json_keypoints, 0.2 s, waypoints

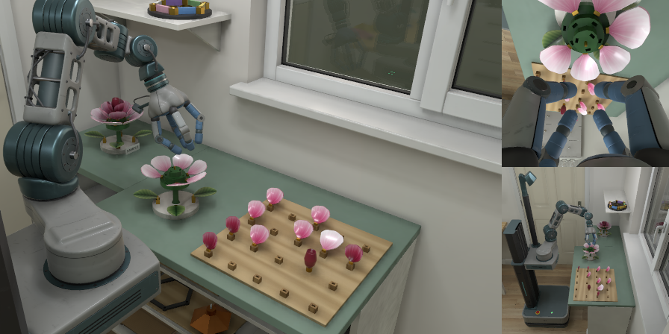R 495 148 213, 12 -48 -87, 83 -43 35, 40, tips 0 -29 158, 30 0 157, 0 30 158, -30 0 157. Base. Camera -369 -664 771, 73 51 -47, 59 -81 4
{"arm": {"points": [480.8, 205.3, 317.9, 470.5, 161.0, 203.0, 520.0, 135.4, 223.8], "thumb": [0.0, -29.0, 157.9], "index": [29.8, 0.0, 157.5], "middle": [0.0, 29.5, 157.6], "ring": [-29.9, 0.0, 157.3]}, "base": [0.0, 0.0, 0.000]}

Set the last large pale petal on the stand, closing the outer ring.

{"arm": {"points": [513.4, 164.5, 304.9, 500.9, 118.9, 190.7, 554.6, 100.4, 207.6], "thumb": [0.0, -28.9, 157.9], "index": [30.1, 0.0, 157.5], "middle": [0.0, 29.0, 157.7], "ring": [-29.8, 0.0, 157.3]}, "base": [0.1, 0.0, 0.000]}
